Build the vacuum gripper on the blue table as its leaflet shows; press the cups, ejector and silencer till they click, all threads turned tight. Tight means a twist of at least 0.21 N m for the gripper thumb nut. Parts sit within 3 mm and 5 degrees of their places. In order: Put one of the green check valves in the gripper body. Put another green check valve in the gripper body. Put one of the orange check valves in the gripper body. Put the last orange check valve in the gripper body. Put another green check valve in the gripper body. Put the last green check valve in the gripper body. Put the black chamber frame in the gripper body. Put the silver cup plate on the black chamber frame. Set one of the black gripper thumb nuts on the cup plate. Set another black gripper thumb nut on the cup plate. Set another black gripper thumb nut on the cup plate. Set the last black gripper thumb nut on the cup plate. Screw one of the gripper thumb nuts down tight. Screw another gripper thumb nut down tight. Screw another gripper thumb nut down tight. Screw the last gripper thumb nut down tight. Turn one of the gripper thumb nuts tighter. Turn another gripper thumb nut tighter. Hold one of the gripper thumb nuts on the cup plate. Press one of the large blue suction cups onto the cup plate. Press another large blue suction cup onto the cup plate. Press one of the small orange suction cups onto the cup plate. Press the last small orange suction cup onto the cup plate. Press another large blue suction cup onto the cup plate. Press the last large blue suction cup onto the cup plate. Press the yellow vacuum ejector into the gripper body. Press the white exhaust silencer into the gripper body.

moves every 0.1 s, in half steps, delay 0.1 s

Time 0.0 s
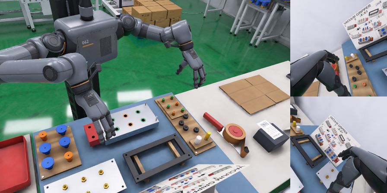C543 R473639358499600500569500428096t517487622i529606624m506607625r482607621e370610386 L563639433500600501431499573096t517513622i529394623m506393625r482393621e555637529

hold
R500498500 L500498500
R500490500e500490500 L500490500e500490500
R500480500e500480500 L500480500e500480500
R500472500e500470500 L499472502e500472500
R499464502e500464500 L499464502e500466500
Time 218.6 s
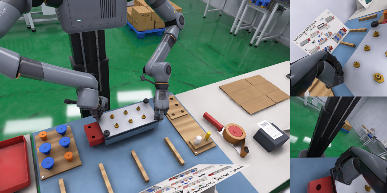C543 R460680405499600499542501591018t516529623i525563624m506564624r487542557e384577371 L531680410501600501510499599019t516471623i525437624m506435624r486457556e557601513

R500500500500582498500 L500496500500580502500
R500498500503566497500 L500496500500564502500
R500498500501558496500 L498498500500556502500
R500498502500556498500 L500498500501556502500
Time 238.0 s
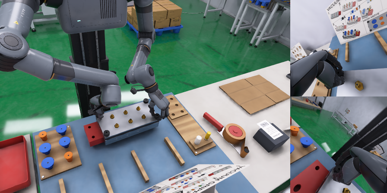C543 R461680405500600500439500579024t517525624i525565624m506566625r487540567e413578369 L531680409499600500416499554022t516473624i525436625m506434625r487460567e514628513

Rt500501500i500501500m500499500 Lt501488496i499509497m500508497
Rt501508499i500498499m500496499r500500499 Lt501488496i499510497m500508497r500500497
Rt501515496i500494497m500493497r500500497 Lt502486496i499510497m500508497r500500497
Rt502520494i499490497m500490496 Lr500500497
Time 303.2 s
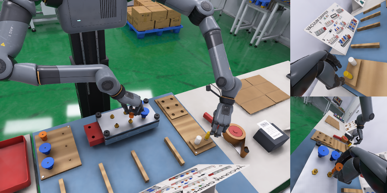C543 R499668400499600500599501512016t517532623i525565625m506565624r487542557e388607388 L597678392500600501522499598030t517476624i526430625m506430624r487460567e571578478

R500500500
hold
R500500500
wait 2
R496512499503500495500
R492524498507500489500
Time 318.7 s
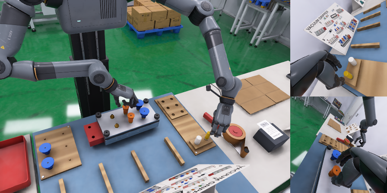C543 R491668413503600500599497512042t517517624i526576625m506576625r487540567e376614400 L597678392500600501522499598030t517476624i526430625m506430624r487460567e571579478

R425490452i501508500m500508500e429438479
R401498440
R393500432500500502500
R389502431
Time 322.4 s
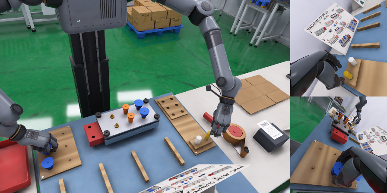C543 R410694365500600500599500512036t517519624i526573625m506572625r487540567e347576396 L597678392500600501522499598030t517476624i526430625m506430624r487460567e571579478

Rt500504500i500495500m500494500
Rt500499500i500495500m500499499
Ri500495500
Rt502518496i499493498m500490496r500500499
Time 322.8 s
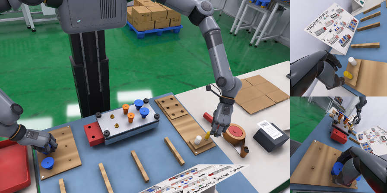C543 R410694365500600500599500512034t516518624i525569625m506569625r487540567e347576396 L597678392500600501522499598030t517476624i526430625m506430624r487460567e571579478

R500496500t504535489i499487496m500483494r500500497
R500482500t503532490i499488496m500485495
R500462500t503534488i499485495m500483493r500500497
R503430503t503532489r500500497e488434497
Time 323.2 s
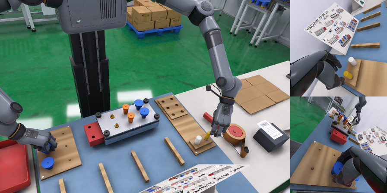C543 R410690365500600500599500512029t517523623i525568624m506568624r487540564e346573397 L597678392500600501522499597030t517476624i526430625m506430624r487460567e571579478

R513404507m500482493r500500497
R542404516t503534488i499483495m500481492r500500497
R571420529t504538485i498481494m500479491r500500497
R600446538
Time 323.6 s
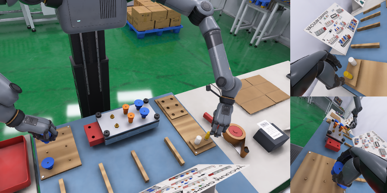C543 R419671368500600500599500512028t516523623i525568624m506568624r487540560e345558396 L597678392500600501522499598030t517476624i526430625m506430624r487460567e571579478

R617470544t503532489i499485495m500482493r500501497
R626486548500500500500t504534488i499483495m500481492
R626494548
R626498550t505538485i498481494m500479491r500501499
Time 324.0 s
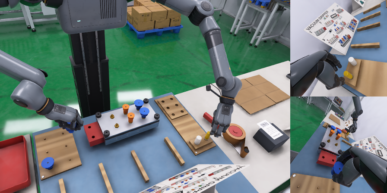C543 R445667378499600501599501512028t517523623i525568624m506568624r487541557e350570391 L597678392500600501522499597030t517476624i526430625m506430624r487460567e571579478

R625498547t505542481i498479492m500477489
R623498547t506544480i498478492m500476489r500502499
R621500546
R600500538
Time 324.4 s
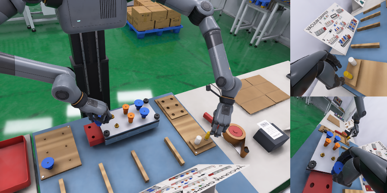C543 R471667388499600501599501512028t517524623i525568624m506568624r486543556e363592388 L597678392500600501522499598030t517476624i526430625m506430624r487460567e571579478

R578500528
R545502517
R522504509t505541482i498479492m500477489
R507504504t504537486i499481494m500479491
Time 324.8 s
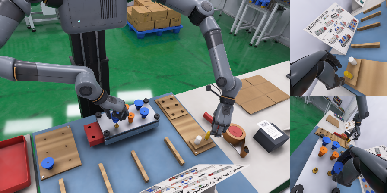C543 R483667392499600500599501512028t517524623i525568624m506568624r486543556e373600388 L597678392500600501522499598030t517476624i526430625m506430624r487460567e571579478

Rt503531489i499484495m500482492
hold
hold
hold
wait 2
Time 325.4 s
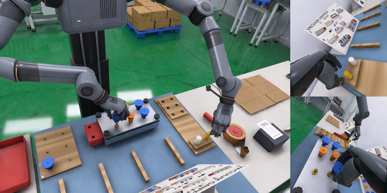C543 R483668392500600500599500512028t517523623i525568624m506568624r486543556e373600388 L597678392500600501522499598030t517476624i526430625m506430624r487460567e571579478

R498512501499500494500
R498524501500500490500
R498530501t504534488i499483495m500480492
R498530500t503531489i499484495m500482492
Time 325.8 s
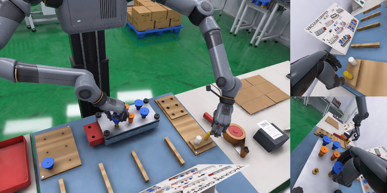C543 R483672392504600500599496512028t517523623i525568624m506568624r486543556e372602390 L597678392500600501522499597030t517476624i526430625m506430624r487460567e571579478

R500528500500500498500
R500526500
R500524502
R498528501t504537487i499483495m500481492
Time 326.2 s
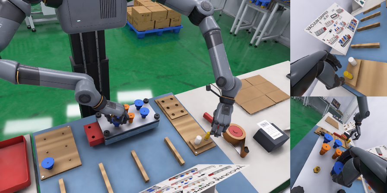C543 R484675392506600500599494512028t516522623i525567624m506567624r486543556e372604391 L597678392500600501522499597030t517476624i526430625m506430624r487460567e571579478

R498520500t505541483i498481494m500480492
R498508500t506545480i498479493m500478491
R498500501 L504502499
R498492501m500477490 L502500500
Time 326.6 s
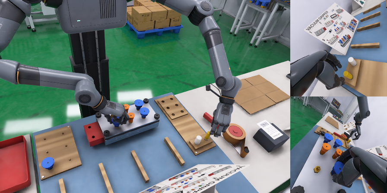C543 R483675392505600500599495512028t516523623i525567624m506568624r486543556e372604391 L597678392500600501522499597030t517476624i526430625m506430624r487460567e571579478

R498490501
Rt505540483i498480493m500478490 L498498500
Rt506544480i498478492m500476489
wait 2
Rt503524493i499488497m500487496
Rt500499500i500499500m500499500
Ri500501500m500501500
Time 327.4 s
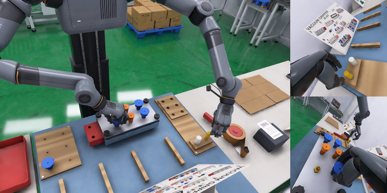C543 R483675392505600501599495512029t516523623i525568624m506569625r486543556e372603391 L597678392500600501522499598030t517476624i526430625m506430624r487460567e571579478

Rt500499500i500501500m500501500
Rt500499499i500502499m500502499
Rt500499499i500502499m500502499
Rt501493500i501509500m500508499r500498504
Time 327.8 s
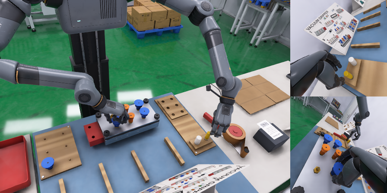C543 R483674393505600501599495512035t516520623i526571624m506572625r486543556e372603391 L597678392500600501522499597030t517476624i526430625m506430624r487460567e571579478

Rt501487500i501516500m500514499r500499505
Rt501490501i501512501m500511500r500499505
Rt500496500i500505500m500505500r500499506
Ri500499500
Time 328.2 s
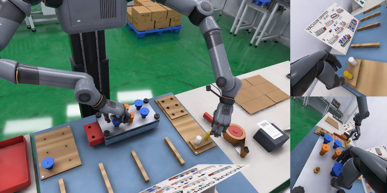C543 R483674393505600501599495512059t517509623i527585625m506584624r487542561e372603391 L597678392500600501522499597030t517476624i526430625m506430624r487460567e571579478

Rt500501500r500499504
hold
Rr500499502
hold
Rt500501500
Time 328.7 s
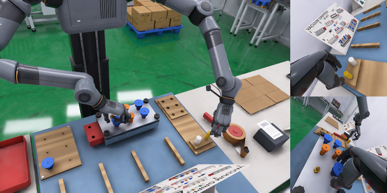C543 R483674393505600501599495512057t517510623i527583625m506583624r487540567e372603391 L597678392500600501522499597030t517476624i526430625m506430624r487460567e571579478

R500500500
R500492500
R500476500
R497466497
R492466492
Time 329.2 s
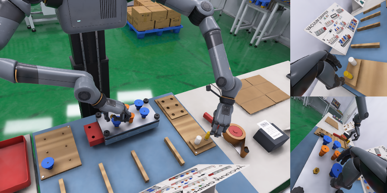C543 R483670392505600501599495512056t517510623i527583625m506583624r487540567e371601390 L597678392500600501522499598030t517476624i526430625m506430624r487460567e571579478

R470474479500500502500t500499500i500501500m500501500
R444486460
R419496442
R404498428500500502500
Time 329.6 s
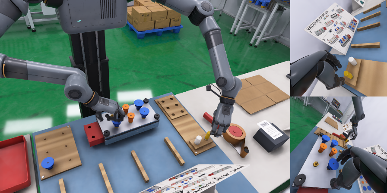C543 R472666384504600500599496512057t517510623i527584625m506584624r487540567e362591388 L597678392500600501522499598030t517476624i526430625m506430624r487460567e571579478

R398500425
R396500425501500502500
R397502423501500504500
R397502423
